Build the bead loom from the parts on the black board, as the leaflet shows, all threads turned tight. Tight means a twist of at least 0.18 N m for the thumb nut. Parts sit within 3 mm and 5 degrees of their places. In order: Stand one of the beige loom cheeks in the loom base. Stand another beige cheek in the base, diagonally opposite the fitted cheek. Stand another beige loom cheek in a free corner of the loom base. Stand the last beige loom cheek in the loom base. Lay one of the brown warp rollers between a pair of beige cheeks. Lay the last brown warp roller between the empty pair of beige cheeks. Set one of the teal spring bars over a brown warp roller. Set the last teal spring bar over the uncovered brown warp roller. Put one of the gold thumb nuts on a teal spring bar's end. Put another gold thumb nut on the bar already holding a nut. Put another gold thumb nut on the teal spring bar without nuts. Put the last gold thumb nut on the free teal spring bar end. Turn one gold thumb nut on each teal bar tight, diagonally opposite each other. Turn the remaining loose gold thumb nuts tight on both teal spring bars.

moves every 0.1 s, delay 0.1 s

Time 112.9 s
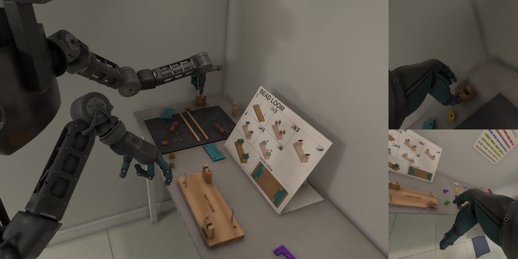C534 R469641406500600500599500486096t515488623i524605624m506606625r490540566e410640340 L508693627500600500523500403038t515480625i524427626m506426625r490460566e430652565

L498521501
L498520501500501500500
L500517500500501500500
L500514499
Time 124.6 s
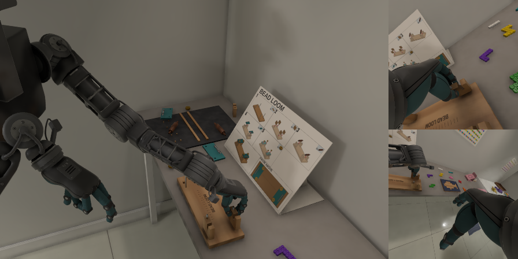C534 R440641380500600500594500466096t515488623i524605624m506606625r490540566e369640327 L532698428503600498408502461012t514466625i524440626m507439625r489457556e441651483

L500505500
hold
L500501500
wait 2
Lt501494498i500503499m500502499
Lt501500500i500500501m500501500
Lt500502500i500498500m500498500
Lt500504500i500496500m500496500
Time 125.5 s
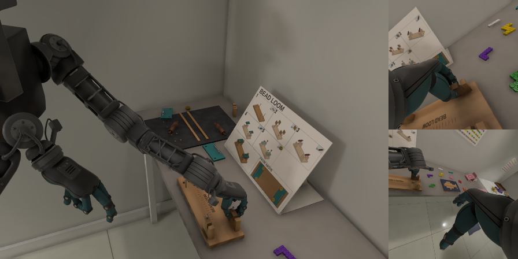C534 R440641380500600500594500466096t515488623i524605624m506606625r490540566e369640327 L532699428503600498408502461013t514467625i524440626m507439625r489457556e440652483

Lt500511500i500488499m500489500r500501502
Lr501502506
Lt501507500i500493500m500495501r501503507
Lr501502506
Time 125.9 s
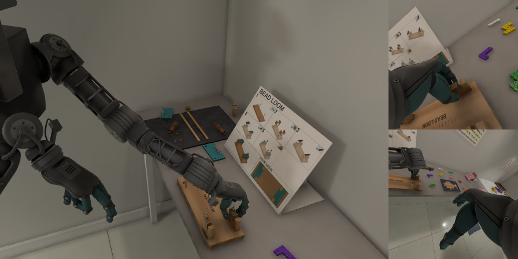C534 R440641380500600500594500466096t515488623i524605624m506606625r490540566e369640327 L532700428503600498408502461031t514476625i524430625m507430625r489458558e440652483

Lr500500504
Lr500500503
hold
hold
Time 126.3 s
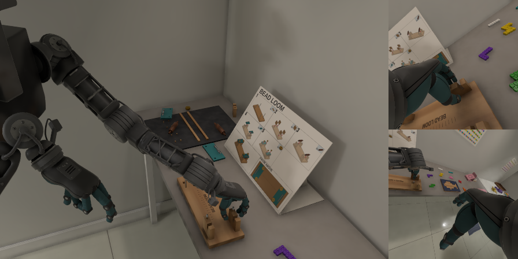C534 R440641380500600500594500466096t515488623i524605624m506606625r490540566e369640327 L532699428503600498408502461035t515478625i524428626m507429626r490460566e440652483

hold
L500499500t500499500
L500493500
L500482500
L500468500
L501456500
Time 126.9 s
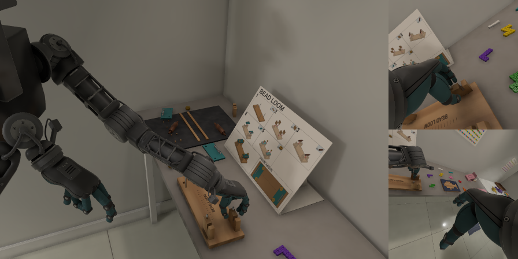C534 R440641380500600500594500466096t515488623i524605624m506606625r490540566e369640327 L531696428503600498408502461034t515477625i524428626m507429626r490460566e441652483

L501449500
L500447499
L500448499
L500450499e512482497
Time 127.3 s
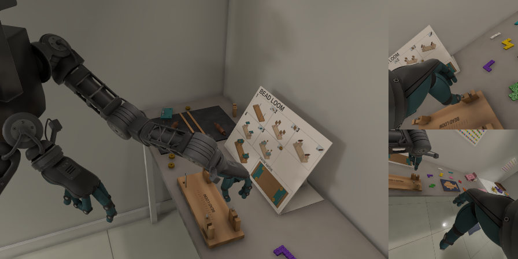C534 R440641380500600500594500466096t515488623i524605624m506606625r490540566e369640327 L532673428504600498408502461034t515477625i524428626m507429626r490460566e445647483

L500457500
L500467501
L499481500500499501500
hold
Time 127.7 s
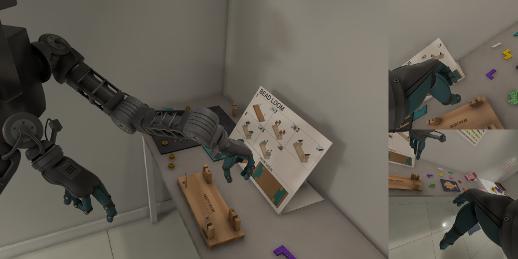C534 R440641380500600500594500466096t515488623i524605624m506606625r490540566e369640327 L532657428504600498408502461034t515477625i524428626m507429626r490460566e448641482

L500499500
hold
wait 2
B500501501
B503504509
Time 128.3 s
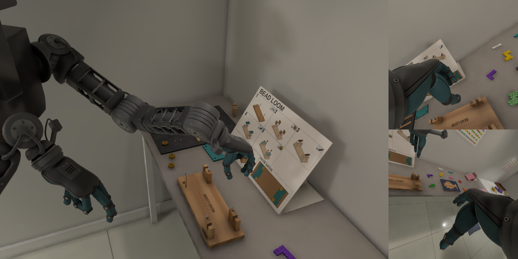C534 R440641380500600500594500466096t515488623i524605624m506606625r490540566e369640327 L531656428503600498408502460034t515477625i524428626m507429626r490460566e448641481

B510508523
B517514540
B523520555
L502499502 B528523565
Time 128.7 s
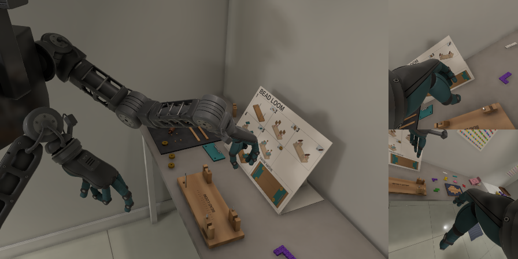C534 R452641389500600500596500473096t515488623i524605624m506606625r490540566e381640330 L539656444503600498412502453034t515477625i524428626m507429626r490460566e451641489

B532523571
B533522572
B532519568
B530515560
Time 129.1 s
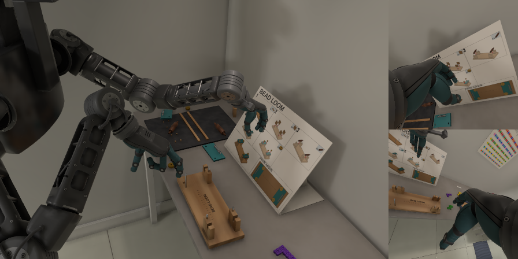C534 R479641416500600500600500493096t515488623i524605624m506606625r490540566e420640344 L553656488504600498423502436034t515477625i524428626m507429626r490460566e457641513

B524511548
B516507533
B508503516
hold
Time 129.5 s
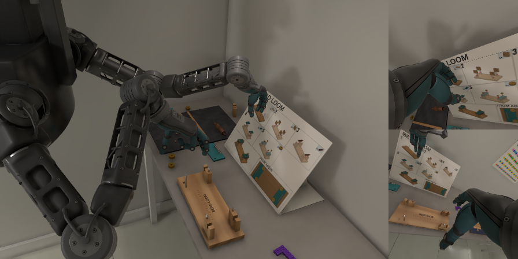C534 R493641434500600500600500506096t515488623i524605624m506606625r490540566e447640356 L558656514504600499432502427034t515477625i524428626m507429626r490460566e459641529

hold
hold
hold
hold
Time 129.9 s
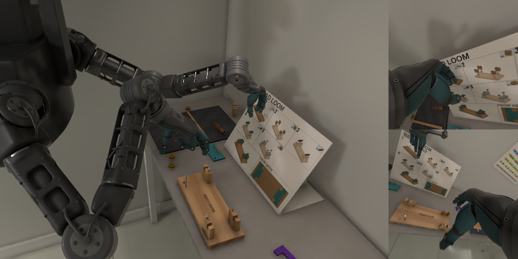C534 R493641434500600500600500506096t515488623i524605624m506606625r490540566e448640357 L557656514504600499432502427034t515477625i524428626m507429626r490460566e459641530

hold
hold
L493506509501504501500t500499500i500501500
L485512519502508503500
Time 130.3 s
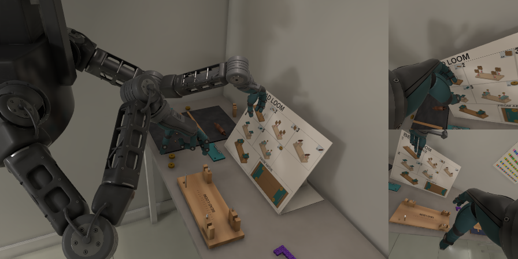C534 R493641434500600500600500506096t515488623i524605624m506606625r490540566e448640357 L557657515503600499430502428033t515477625i524428626m507429626r490460566e459642531

L476519530504511504500
L472521536505514504500e476525542
L470523538505515505500e472523546
L470523539505515505500
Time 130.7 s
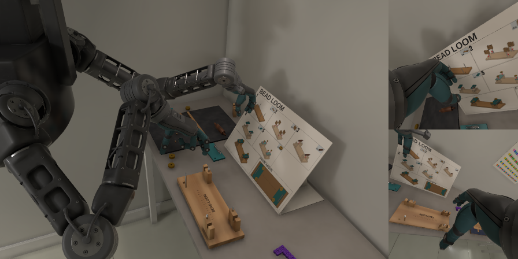C534 R493641434500600500600500506096t515488623i524605624m506606625r490540566e448640357 L545665529498600506418502442032t515476625i524429626m507429626r490460566e449652547

L473524540505515504500
L478524543505515504500
L487522546506515504500
L497521548506514503500
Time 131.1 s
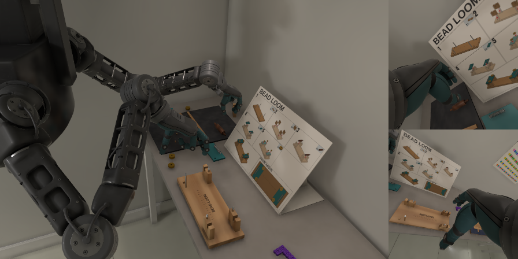C534 R493641434500600500600500506096t515488623i524605624m506606625r490540566e448640357 L536675547495599515408501462032t515476625i524429626m507429626r490460566e436658562

L507519549505513502500
L513519549504512502500
L517517549505511502500
L518517549505511501500
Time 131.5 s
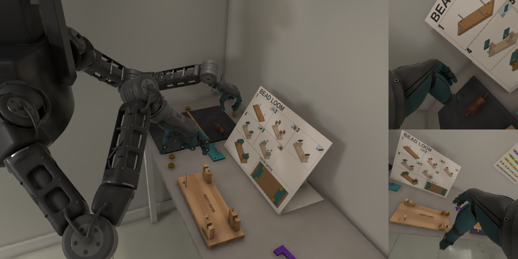C534 R493641434500600500600500506096t515488623i524605624m506606625r490540566e448640357 L539682565495597522403500477032t515476625i524429626m507429626r490460566e432656570

L518516548505511500500
L516517548504511500500
L516516547504511500500
L515516545505510500500
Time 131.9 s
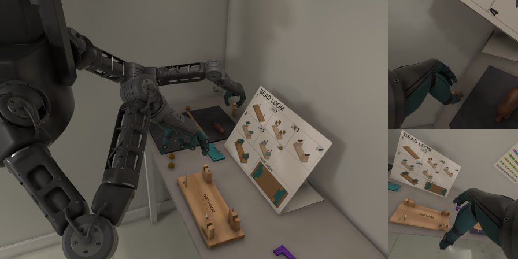C534 R493641434500600500600500506096t515488623i524605624m506606625r490540566e448640357 L547689586498596529400500493032t515476625i524429626m507429626r490460566e433651574

L512511533504507500500
L508507520502505500500
L504504510501503500500
L502503506
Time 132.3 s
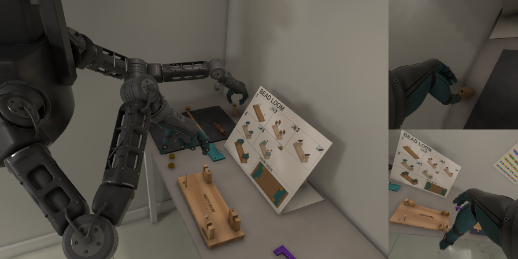C534 R493641434500600500600500506096t515488623i524605624m506606625r490540566e448640357 L551693599501594534400500503032t515476625i524429626m507429626r490460566e437646575

L501501503
L501500501
hold
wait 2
L499509501501501500500
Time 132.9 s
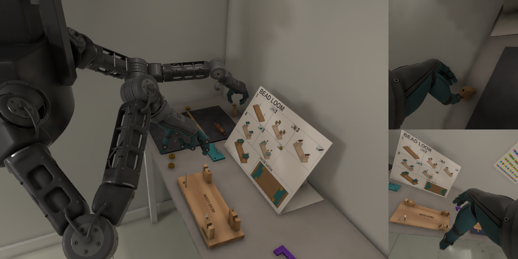C534 R493641434500600500600500506096t515488623i524605624m506606625r490540566e448640357 L552693600501594534400500503032t515476625i524429626m507429626r490460566e438646575

L499517501
L499521500
L499519500
L499517501
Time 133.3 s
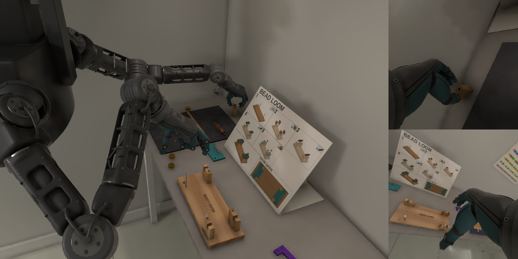C534 R493641434500600500600500506096t515488623i524605624m506606625r490540566e448640357 L552700600501594535400500504032t515476625i524429626m507429626r490460566e438647573

L500514501
L500508500
hold
L500500500
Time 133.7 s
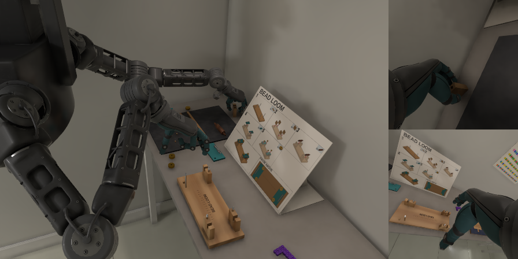C534 R493641434500600500600500506096t515488623i524605624m506606625r490540566e448640357 L551704600501594535400500504032t515476625i524429626m507429626r490460566e438648572

hold
Lt500495500i500506500m500506500
hold
Lt500495500i500507500m500506500
Lt500495500i500507500m500506500
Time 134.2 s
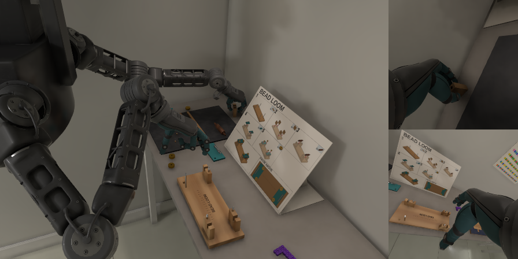C534 R493641434500600500600500506096t515488623i524605624m506606625r490540566e448640357 L551705600501594535400500504023t515472625i524434626m507434626r490460566e438648572

Lt500496500i500506500m500506500
Lt499496500i500507500m500506500
Lt499495500i500507500m500506500
Lt500498499i499502499m500501499
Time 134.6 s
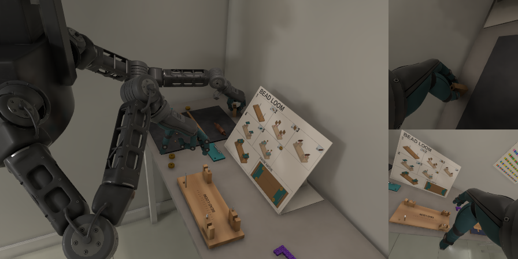C534 R493641434500600500600500506096t515488623i524605624m506606625r490540566e448640357 L551704600501594535400500504013t515470625i525442626m507441626r490460566e438648572

Lt501492497i499503498m499502498r500500499
Lt502487496i499504498m499504497r500500497
Li499505498
Lt501490497m500505498r500500497
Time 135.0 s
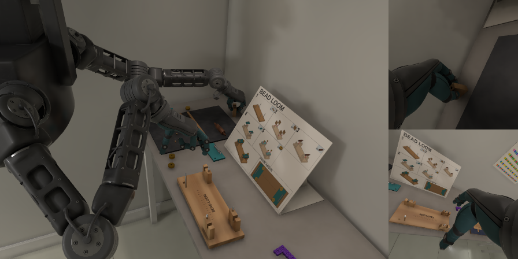C534 R493641434500600500600500506096t515488623i524605624m506606625r490540566e448640357 L551705600501594535400500504012t515468624i524441626m506441625r490460563e438648572

Li498506498r500500497
hold
Li499506498r500500497
L500498500
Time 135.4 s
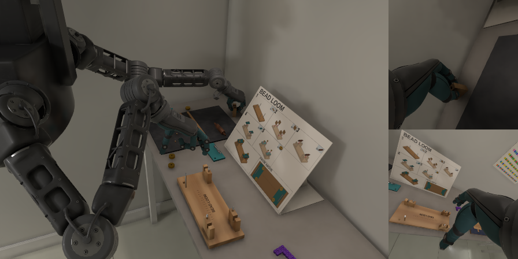C534 R493641434500600500600500506096t515488623i524605624m506606625r490540566e448640357 L551705600501594535400500504012t515468624i523441626m506441625r490460560e438648572

L500488500r500499497
L500476500
L501462500
L501454500r500499499e498488513
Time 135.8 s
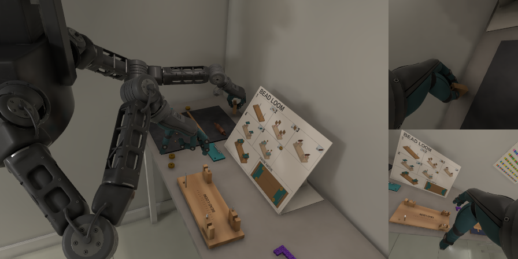C534 R493641434500600500600500506096t515488623i524605624m506606625r490540566e448640357 L551696600501594535400500504012t515468624i524442626m506441625r490459557e437646575

L500451500
L500454501
L500469500t502490497r500499499
L500484500
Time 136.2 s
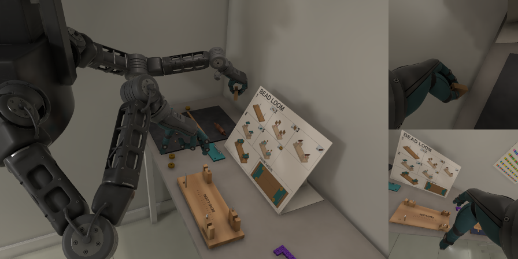C534 R493641434500600500600500506096t515488623i524605624m506606625r490540566e448640357 L551678600501594535400500504012t515468624i524442626m506441625r490458556e438642579

L500495499
L500498500
hold
hold
B497499498
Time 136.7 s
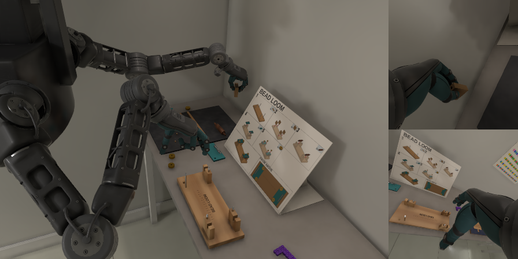C534 R493641434500600500600500506096t515488623i524605624m506606625r490540566e448640357 L551676600501594535400500504012t515468624i524442626m506441625r490457556e438641579

B489496494
B477492488
B464488482
B453484476
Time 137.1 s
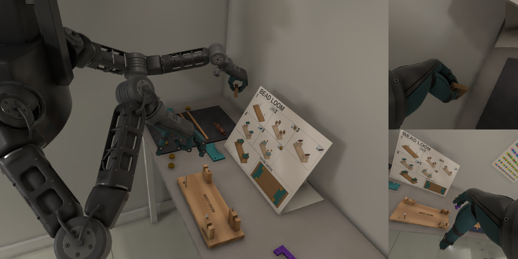C534 R489641430500600500600500505096t515488623i524605624m506606625r490540566e442640354 L550676596502594535400500506012t515468624i524442626m506441625r490457556e435641576

B446480472
B441477470
B439475468
B440473468
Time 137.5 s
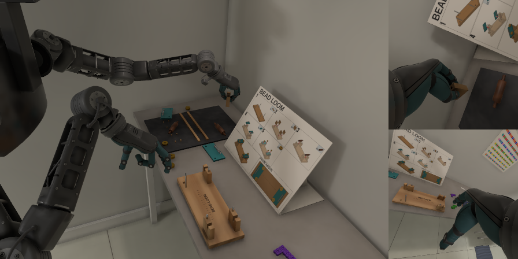C534 R464641413500600500600500497096t515488623i524605624m506606625r490540566e412640341 L538676573504594534401500513012t515468624i524442626m506441625r490457556e423641563

B444473469
B449475472
B457478477
B468482482
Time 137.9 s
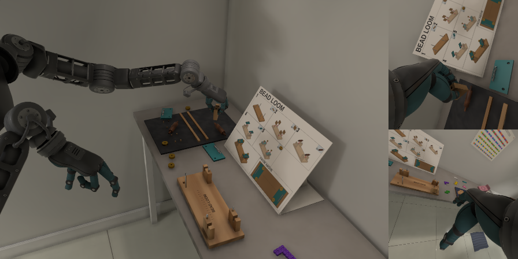C534 R435641394500600500599500488096t515488623i524605624m506606625r490540566e377640327 L523676546507594534402500522012t515468624i524442626m506441625r490457556e408641547

B479487488
B490494494
hold
hold
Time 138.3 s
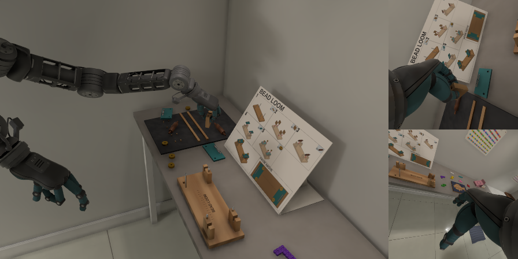C534 R422641385500600500599500484096t515488623i524605624m506606625r490540566e362640321 L515677534509594534403500526012t515468624i524442626m506441625r490457556e400641540

hold
L500501498499500500500
L499501499
hold
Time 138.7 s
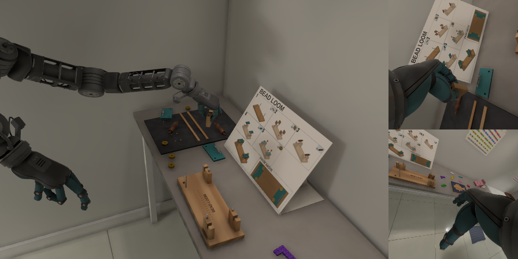C534 R423641386500600500599500484096t515488623i524605624m506606625r490540566e362640321 L516676535509594533403500526012t515468624i524442626m506441625r490457556e401641540

hold
L500500500
hold
hold
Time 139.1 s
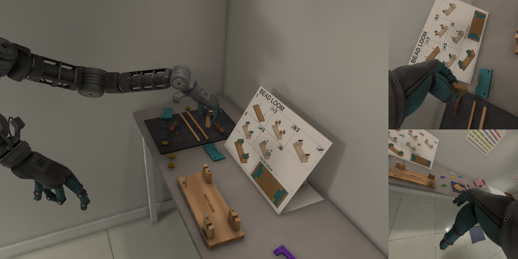C534 R422641386500600500599500484096t515488623i524605624m506606625r490540566e362640321 L516676535509594533403500526012t515468624i524442626m506441625r490457556e401641540

L496500487500496500500
L491500472500492500500
L486501457500489499500
L483501450501486499500
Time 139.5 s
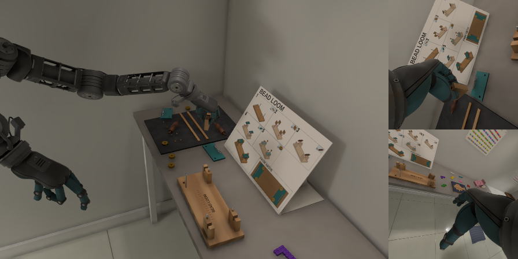C534 R422641386500600500599500484096t515488623i524605624m506606625r490540566e362640321 L514676528506594533402500519012t515468624i524442626m506441625r490457556e400643539

L481501446501485500500
L482500445500485500500
L482500446500485500500
L482501446501485500500
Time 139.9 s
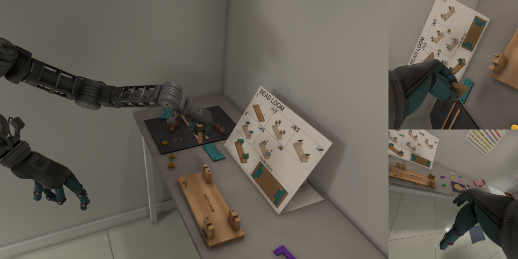C534 R422641386500600500599500484096t515488623i524605624m506606625r490540566e362640321 L505677503499594534400501495012t515468624i524442626m506441625r490457556e402650526

L482501446501485499500
L482500446501485499500
L482500447500485500500
L484501451500486500500t500490497
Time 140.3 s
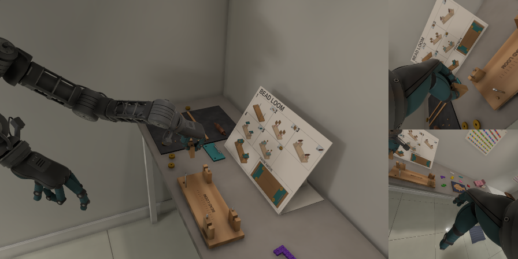C534 R422641386500600500599500484096t515488623i524605624m506606625r490540566e362640321 L497677480492594534404502473012t515468624i524442626m506441625r490457556e404651509

L489503465501490500500e505496472
L493506480501494500500
L497505492
L498503495500499501500
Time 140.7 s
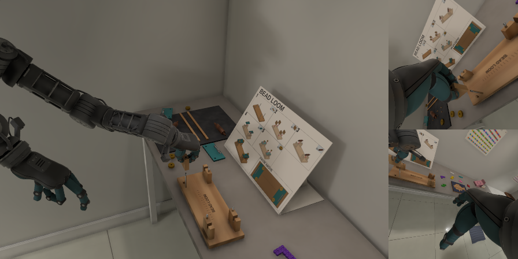C534 R422641386500600500599500484096t515488623i524605624m506606625r490540566e362640321 L494679470489594534407502463012t515468624i524442626m506441625r490457556e406650502

L499502498
L500501499
hold
hold
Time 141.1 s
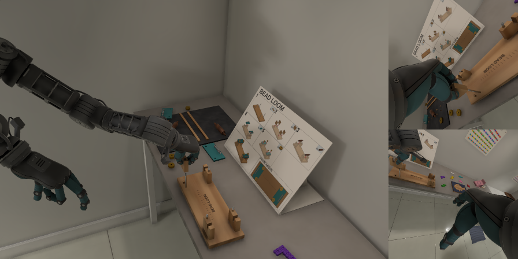C534 R422641386500600500599500484096t515488623i524605624m506606625r490540566e362640321 L493679469488593534407501463012t515468624i524442626m506441625r490457556e406650500

hold
L501502498
L502504497
L501505497
L500505499t502490498
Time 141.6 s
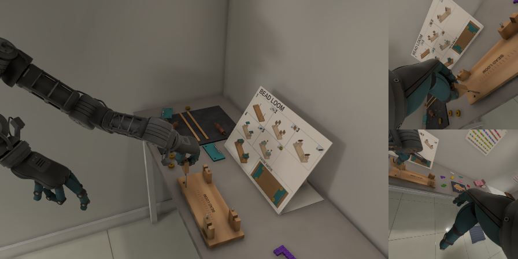C534 R422641386500600500599500484096t515488623i524605624m506606625r490540566e362640321 L494681468488593534407501463012t515468624i524442626m506441625r490457556e406650499

L500505500
L500504500500501499500
L500504500
L500504500500500500500
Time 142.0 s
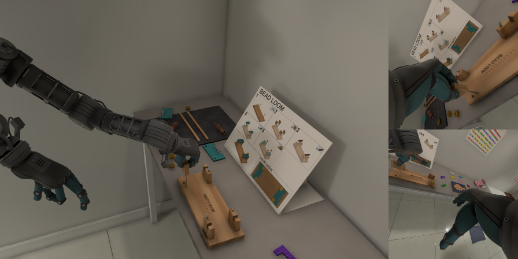C534 R422641386500600500599500484096t515488623i524605624m506606625r490540566e362640321 L494682468489594534407502464012t515468625i524442626m506441625r490457556e405651499

L500504500
L500503500
L500503500
hold
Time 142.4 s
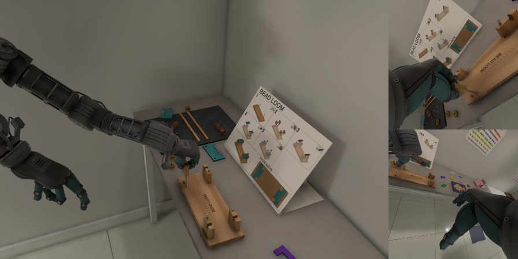C534 R422641386500600500599500484096t515488623i524605624m506606625r490540566e362640321 L494684468488593534407502463012t515468625i524442626m506441625r490457556e405651499

hold
hold
L500509500499500500500
L500519500498500501500
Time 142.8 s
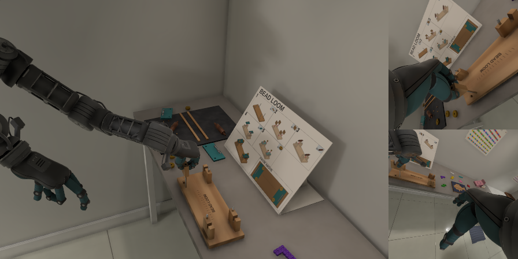C534 R422641386500600500599500484096t515488623i524605624m506606625r490540566e362640321 L494684468488593534407502463012t515468625i524442626m506441625r490457556e405651499

L500526500497500502500
L500526500
L500522500498500500500
L500516499498501500500
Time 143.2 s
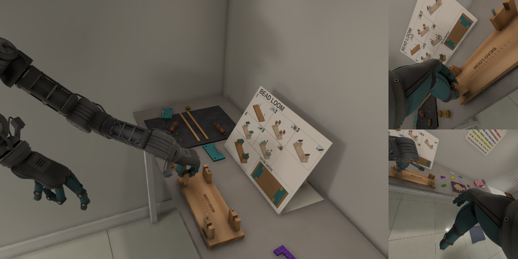C534 R422641386500600500599500484096t515488623i524605624m506606625r490540566e362640321 L494695468487594531407499463012t515468625i524442626m506441625r490457556e403653499

L500512499
L500510499500500500500
L500506499
L501503499
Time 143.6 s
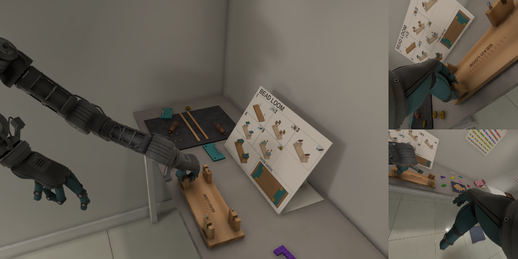C534 R422641386500600500599500484096t515488623i524605624m506606625r490540566e362640321 L494700468487594530407498463012t515468625i524442626m506441625r490457556e402655498

hold
hold
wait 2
L500500499e494506490
Le489509482
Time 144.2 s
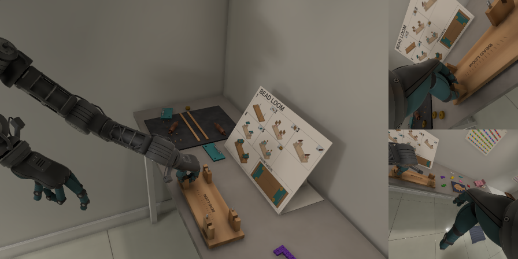C534 R422642386500600500599500484096t515488623i524605624m506606625r490540566e362640321 L494700468487594530407498464012t514468625i524442625m506441625r490457556e401655497

Le487510479
L500500498t503489497m500504499e488508479
Le489507478
Le489505477
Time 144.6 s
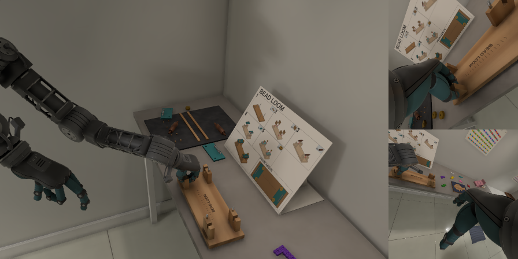C534 R422642386500600500599500484096t515488623i524605624m506606625r490540566e362640321 L494700468487595530407498463012t514468625i524442625m506441625r490457556e398658490

Le490503479
hold
hold
hold
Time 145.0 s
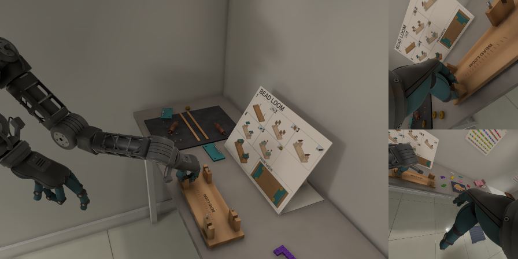C534 R422641386500600500599500484096t515488623i524605624m506606625r490540566e362640321 L494700469487594530407498463012t514468625i524442625m507441626r490457556e394660483

Lt502493498i499503499m500503499
Lt500499500i500501500m500501500
Lt500502500i500498500m500498500
Lt500504500i500496500m500496500e502499504
Lt501507500i500491500m500491500r500501502
Lt501513500i500484500m500484500r500501505
